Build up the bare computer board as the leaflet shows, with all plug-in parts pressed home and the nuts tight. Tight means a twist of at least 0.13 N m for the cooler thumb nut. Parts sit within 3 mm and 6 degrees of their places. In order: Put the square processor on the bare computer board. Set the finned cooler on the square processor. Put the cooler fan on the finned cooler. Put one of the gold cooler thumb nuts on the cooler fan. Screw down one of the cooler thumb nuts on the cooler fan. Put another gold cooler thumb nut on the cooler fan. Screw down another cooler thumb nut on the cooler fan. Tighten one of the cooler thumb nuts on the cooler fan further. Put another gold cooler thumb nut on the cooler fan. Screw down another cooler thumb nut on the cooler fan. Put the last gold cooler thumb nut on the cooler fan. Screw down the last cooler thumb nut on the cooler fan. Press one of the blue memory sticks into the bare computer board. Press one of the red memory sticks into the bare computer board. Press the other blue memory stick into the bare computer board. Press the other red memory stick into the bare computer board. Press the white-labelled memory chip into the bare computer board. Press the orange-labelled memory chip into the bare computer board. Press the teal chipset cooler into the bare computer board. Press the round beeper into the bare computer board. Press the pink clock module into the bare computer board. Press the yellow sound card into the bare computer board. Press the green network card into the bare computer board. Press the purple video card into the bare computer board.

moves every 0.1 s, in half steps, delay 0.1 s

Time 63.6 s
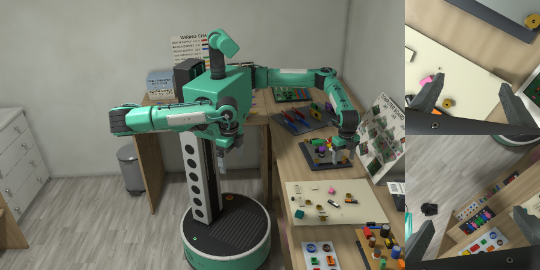C530 R506680506499600500557500582110e415635522 L634739566500600501596500527077e633678656

L499530388498510500500
L500542417498508500500
L501548447
L502542476496502497500
L503532494
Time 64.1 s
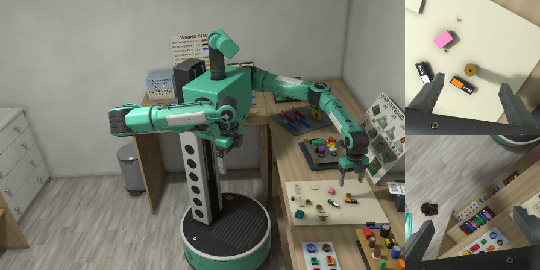C530 R506680506499600500557500582110e415635522 L633748543499600501598501520077e620684635

L504516501
L502504502
hold
L499498504500500500500
L499504504500500500463
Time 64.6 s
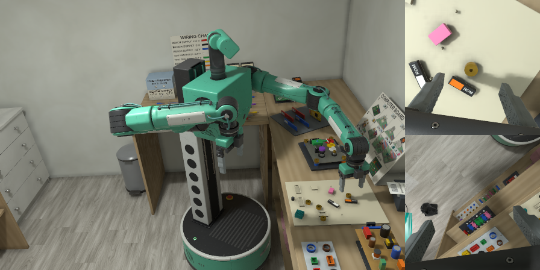C530 R506680506499600500557500582110e415635522 L633752542500600500598500520077e619687634

L493528507
L488550508e494520499
L491546506e492518497
L495528503
L499512504
